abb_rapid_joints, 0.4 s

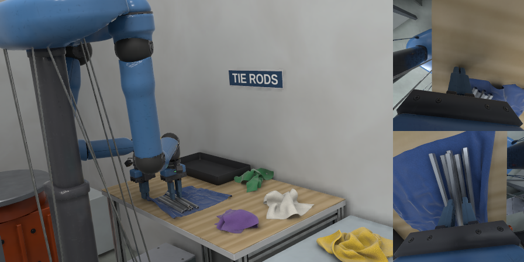R joints -44 -2 94 0 -92 -40, 328 24 899, 0 -1 -100, -100 10 -1, 21. L joints -15 -25 111 0 -86 -77, 268 168 881, 0 0 -100, 100 -2 0, 2. Torso joints 845. Base. Camera -632 -1452 1544, 58 78 -22, 79 -61 -9
T_ROB_R: MoveAbsJ [-44.3,-1.7,94.2,-0.4,-92.5,-40.2], vmax, fine, tool0;
T_ROB_R: g_MoveTo 20.6;
T_ROB_L: MoveAbsJ [-14.5,-25.2,111.0,-0.1,-85.5,-76.6], vmax, fine, tool0;
T_ROB_L: g_MoveTo 2.3;
Set_torso [845.0];
Set_base [0.0,0.0,0.0];

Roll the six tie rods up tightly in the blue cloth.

T_ROB_R: MoveAbsJ [-43.8,-2.6,99.5,0.0,-97.1,-40.8], vmax, fine, tool0;
T_ROB_R: g_MoveTo 23.6;
T_ROB_L: g_MoveTo 3.7;
